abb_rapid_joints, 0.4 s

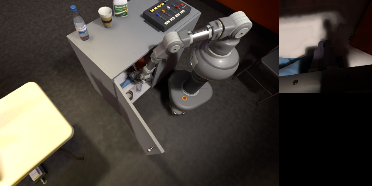R joints -13 96 0 66 -113 36 -23, 645 12 488, 58 -43 -69, -60 -80 0, 2. Torso joints 39. Camera 585 684 1536, -3 -42 -90, -100 -3 5
MoveAbsJ [-12.8,95.8,-0.3,66.2,-112.9,36.3,-23.0], vmax, fine, tool0;
g_MoveTo 1.9;
Set_torso [39.4];

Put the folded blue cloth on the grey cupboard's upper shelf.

MoveAbsJ [-12.6,95.4,1.2,68.7,-113.5,38.7,-21.4], vmax, fine, tool0;
g_MoveTo 0.0;
Set_torso [40.2];
